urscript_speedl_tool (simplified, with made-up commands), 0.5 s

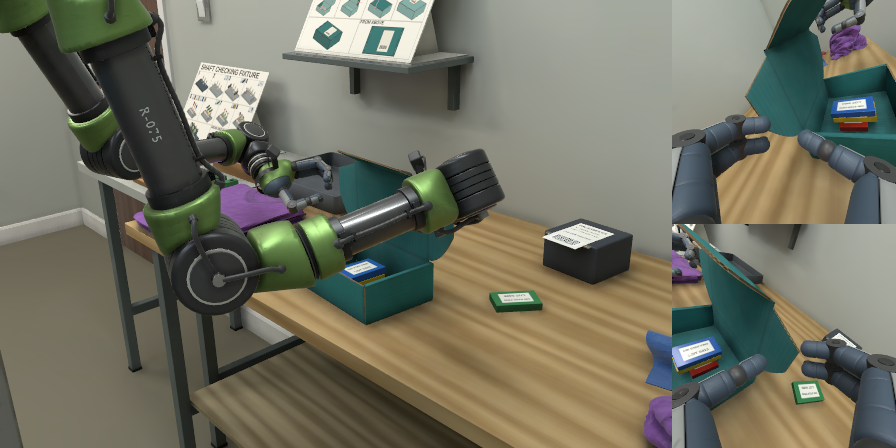R 156 382 1075, 26 35 90, 91 -41 -11, 33, tips 0 -26 130, 12 24 130, -12 24 130. L -36 433 1351, 90 15 -41, -43 50 -75, 26, tips 0 22 130, 12 -21 131, -12 -21 131. Base. Camera 575, -1 35 94, 100 4 0

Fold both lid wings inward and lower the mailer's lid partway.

right: speedl(in_tool([-0.028, 0.009, 0.030, 0.23, 0.35, 0.47]), a=5)
right: rq_move(189)
right: set_thumb([0.000, 0.000, 0.000])
right: set_index([0.000, 0.000, 0.000])
right: set_middle([0.000, 0.000, 0.000])
left: speedl(in_tool([0.029, -0.025, 0.021, 0.22, -0.03, -0.67]), a=5)
left: rq_move(189)
left: set_thumb([0.000, 0.004, 0.000])
left: set_index([0.000, -0.004, 0.000])
left: set_middle([0.000, -0.004, 0.000])
set_base([0.000, 0.000, 0.000])
